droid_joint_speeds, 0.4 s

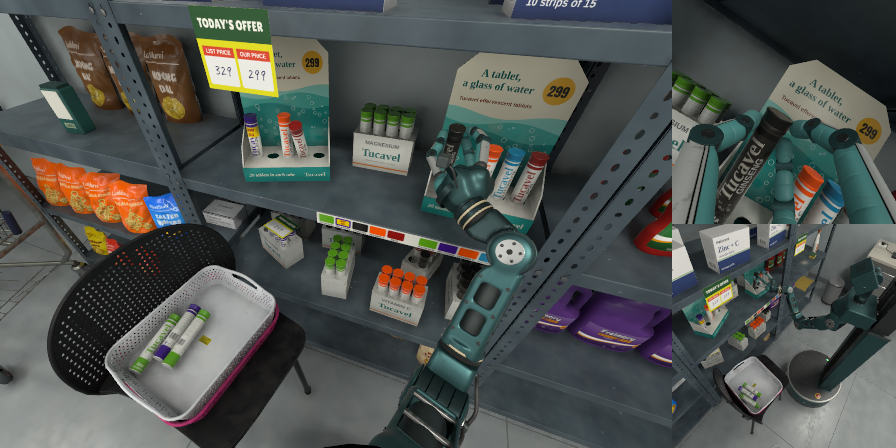R joints 29 37 102 81 -66 31, 678 -147 586, 93 -4 36, -7 -99 8, 26, tips 0 -36 157, 14 8 153, -9 5 152. Torso joints 310. Base. Head 9 43. Camera 112 13 851, 73 12 -68, 16 -99 0

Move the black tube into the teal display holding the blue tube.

[0.02, -0.02, 0.38, -0.23, -0.06, 0.47, 0.85, 0.000, 0.000, 0.000, 0.000, 0.000, 0.000, 0.000, 0.000, 0.000, 0.000, 0.000, 0.000, 0.000, 0.00, 0.00]
